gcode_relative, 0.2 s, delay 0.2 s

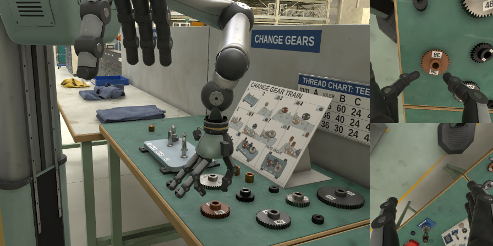R 375 -397 422, 0 0 -100, 0 100 0, 126, tips 0 -75 145, 23 74 147, 0 74 147, -23 74 147. L 394 52 72, 0 0 -100, 75 66 0, 43, tips 0 31 145, 23 -102 129, 0 -30 147, -23 -102 129. Base. Camera 553 -763 450, -27 93 -25, 96 28 2

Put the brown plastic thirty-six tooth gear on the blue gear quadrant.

T2 G91 G1 X0.6 Y1.1 Z-3.8 A0.0 B0.0 C0.0 S43.7
